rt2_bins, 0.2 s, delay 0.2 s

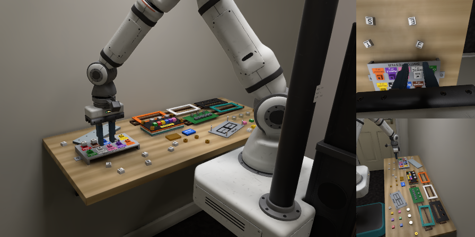R 459 306 78, 1 0 -100, -2 100 0, 28. Camera -328 664 498, 71 -59 -37, -63 -78 3

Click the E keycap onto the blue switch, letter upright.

0 107 128 112 129 130 132 191
